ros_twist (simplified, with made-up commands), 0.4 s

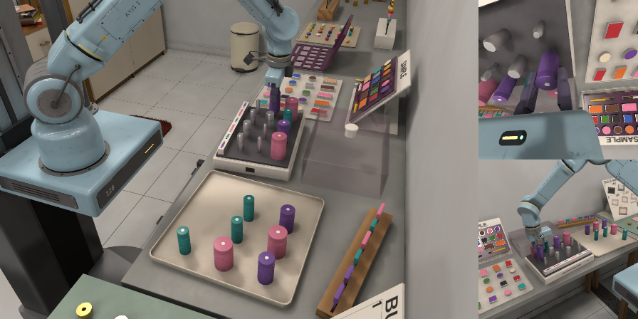R 462 404 117, 0 0 -100, -6 100 0, 30. Camera 692 -574 633, -26 75 -61, 94 33 0

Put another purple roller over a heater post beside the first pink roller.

twist: {linear: {x: 0.001, y: 0.000, z: -0.040}, angular: {x: 0.00, y: 0.00, z: 0.00}}
gripper: {position: 0.000}
